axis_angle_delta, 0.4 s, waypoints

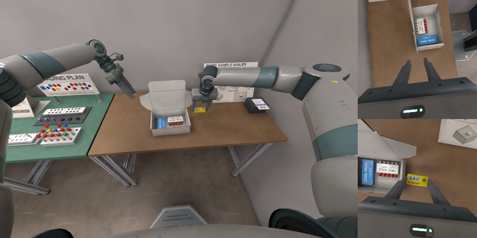R 672 -173 139, 24 -1 -97, 0 -100 1, 73. L 742 229 221, -1 -38 -93, -100 -5 3, 44. Base. Head -4 47. Camera 137 -5 647, 67 -5 -74, -7 -100 0

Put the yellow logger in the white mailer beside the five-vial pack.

right position: -4.6 13.0 -0.9; rotation: 0.13 -0.01 0.99 2.7; gripper: 6.5
left position: 0.0 0.1 0.0; rotation: -0.95 -0.29 0.14 0.1
base: 0.0 0.0 0.0
